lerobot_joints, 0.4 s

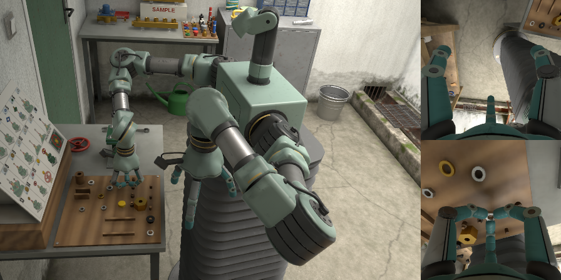R joints 87 34 -119 117 -128 76 41, 398 -151 28, 0 0 -100, -90 -43 0, 12, tips 0 -15 131, 12 7 132, -12 6 131. L joints 121 68 -81 136 -104 135 -36, 278 299 366, 0 0 -100, 50 -87 0, 142, tips 0 82 147, 71 -41 147, -71 -41 147. Torso joints 404. Base. Camera 487 890 967, -29 -77 -57, -95 29 9
{"right_j1.pos": 87.4, "right_j2.pos": 33.9, "right_j3.pos": -118.5, "right_j4.pos": 117.4, "right_j5.pos": -128.5, "right_j6.pos": 76.4, "right_j7.pos": 40.7, "right_grip.pos": 8, "right_thumb_x.pos": 0.0, "right_thumb_y.pos": -14.5, "right_thumb_z.pos": 131.4, "right_index_x.pos": 11.8, "right_index_y.pos": 6.5, "right_index_z.pos": 131.7, "right_middle_x.pos": -12.5, "right_middle_y.pos": 6.4, "right_middle_z.pos": 131.5, "left_j1.pos": 120.6, "left_j2.pos": 67.9, "left_j3.pos": -80.8, "left_j4.pos": 136.1, "left_j5.pos": -104.3, "left_j6.pos": 134.9, "left_j7.pos": -36.1, "left_grip.pos": 100, "left_thumb_x.pos": 0.0, "left_thumb_y.pos": 82.0, "left_thumb_z.pos": 146.6, "left_index_x.pos": 71.1, "left_index_y.pos": -41.0, "left_index_z.pos": 146.5, "left_middle_x.pos": -71.1, "left_middle_y.pos": -41.0, "left_middle_z.pos": 146.5, "t1.pos": 404.4, "forward.pos": 0.0, "left.pos": 0.0, "turn_left.pos": 0.0}

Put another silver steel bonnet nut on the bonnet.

{"right_j1.pos": 89.0, "right_j2.pos": 35.8, "right_j3.pos": -118.4, "right_j4.pos": 117.7, "right_j5.pos": -126.8, "right_j6.pos": 76.7, "right_j7.pos": 38.6, "right_grip.pos": 0, "right_thumb_x.pos": 0.0, "right_thumb_y.pos": -8.6, "right_thumb_z.pos": 127.8, "right_index_x.pos": 2.7, "right_index_y.pos": 1.5, "right_index_z.pos": 125.7, "right_middle_x.pos": -3.1, "right_middle_y.pos": 1.6, "right_middle_z.pos": 125.2, "left_j1.pos": 120.6, "left_j2.pos": 67.9, "left_j3.pos": -80.8, "left_j4.pos": 136.1, "left_j5.pos": -104.3, "left_j6.pos": 134.9, "left_j7.pos": -36.0, "left_grip.pos": 100, "left_thumb_x.pos": 0.0, "left_thumb_y.pos": 82.0, "left_thumb_z.pos": 146.6, "left_index_x.pos": 71.1, "left_index_y.pos": -41.0, "left_index_z.pos": 146.5, "left_middle_x.pos": -71.1, "left_middle_y.pos": -41.0, "left_middle_z.pos": 146.5, "t1.pos": 404.3, "forward.pos": -0.1, "left.pos": 0.0, "turn_left.pos": 0.0}
